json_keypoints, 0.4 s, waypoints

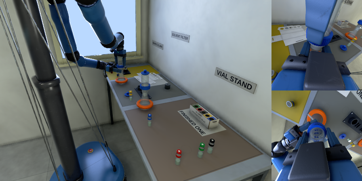R 493 203 978, -1 1 -100, 37 -93 -1, 66. L 493 202 922, 61 -78 -17, -79 -62 0, 41. Base. Camera -238 -962 1419, 54 71 -46, 79 -61 -2
{"right": {"points": [493.8, 201.8, 1097.9, 477.1, 242.3, 978.3, 508.7, 162.7, 977.6]}, "left": {"points": [420.3, 294.8, 942.1, 469.0, 182.8, 921.8, 517.1, 220.4, 921.7]}, "base": [0.0, 0.0, 0.000]}

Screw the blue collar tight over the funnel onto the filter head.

{"right": {"points": [492.7, 201.4, 1097.4, 512.5, 234.6, 977.4, 471.9, 168.5, 977.4]}, "left": {"points": [419.8, 294.9, 943.1, 471.8, 185.5, 922.5, 513.3, 217.9, 922.4]}, "base": [0.1, 0.0, 0.000]}
